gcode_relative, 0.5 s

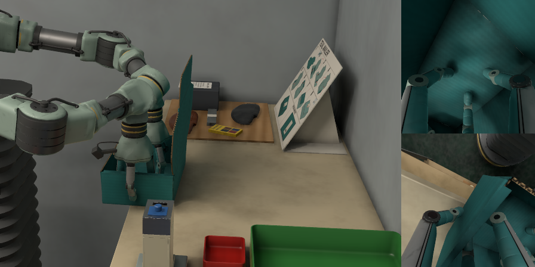R 517 -131 30, 0 -1 -100, 6 100 0, 3, tips 0 -17 145, 5 2 141, -5 3 140. L 539 30 16, 1 1 -100, 44 90 1, 59, tips 0 40 145, 34 -19 144, -29 -17 144. Base. Camera 724 -1578 707, -3 94 -34, 100 5 3

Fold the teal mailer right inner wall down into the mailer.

T1 G91 G1 X-1.1 Y-0.8 Z-16.7 A0.0 B0.0 C0.0 S14.3
T1 M100 (thumb) 0.0 0.1 -0.9
T1 M100 (index) -1.0 0.0 -0.9
T2 G91 G1 X-0.3 Y0.1 Z0.2 A0.0 B0.0 C0.0 S63.2
